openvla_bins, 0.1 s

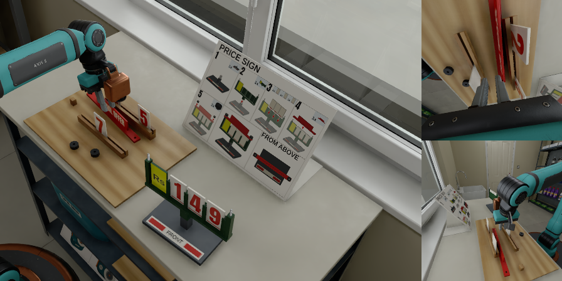R -310 -106 1423, 13 80 58, 71 -49 51, 17. Camera 1954, 6 -68 -73

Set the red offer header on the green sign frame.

132 127 132 136 124 135 39
